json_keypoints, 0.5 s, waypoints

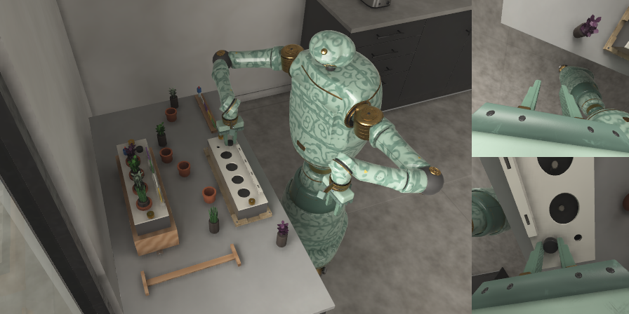R 410 -177 103, 0 0 -100, 98 -18 0, 28. L 331 408 242, -1 0 -100, -5 -100 0, 38. Base. Camera 1076 1020 1438, -35 -60 -72, -87 50 0
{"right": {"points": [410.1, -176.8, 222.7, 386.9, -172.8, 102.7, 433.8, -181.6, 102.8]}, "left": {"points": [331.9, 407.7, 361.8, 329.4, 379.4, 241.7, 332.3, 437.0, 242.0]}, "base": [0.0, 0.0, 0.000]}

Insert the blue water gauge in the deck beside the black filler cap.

{"right": {"points": [409.8, -176.8, 228.7, 381.0, -171.5, 108.6, 439.6, -182.8, 108.8]}, "left": {"points": [331.9, 406.9, 362.3, 329.0, 378.9, 242.2, 332.2, 436.5, 242.5]}, "base": [-0.1, -0.1, -0.001]}
